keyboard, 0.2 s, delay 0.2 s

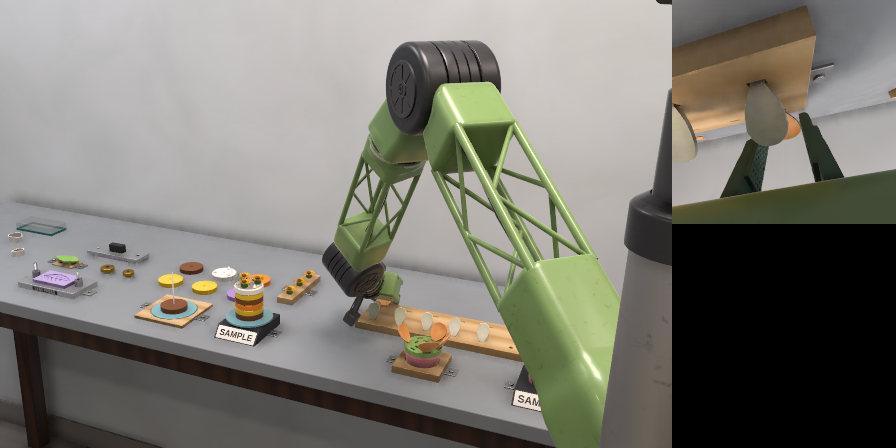R 118 664 1472, 32 60 74, -92 1 39, 38. Base. Camera 695, 1 32 95, 100 -2 0

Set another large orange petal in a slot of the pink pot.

> x1
